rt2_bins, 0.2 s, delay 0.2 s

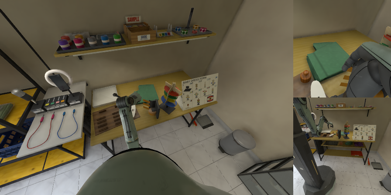R 667 -3 1008, 33 13 -94, 61 -78 10, 46, tips 19 12 149, 20 101 150, 8 53 90, -14 48 80. Base. Head -11 48. Camera 107 -15 1663, 66 -13 -74, -19 -98 0

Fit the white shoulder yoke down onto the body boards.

0 133 134 115 136 133 99 154 128 128 128 128 128 128 128 128 128 128 128 128 128 128 128 128 128
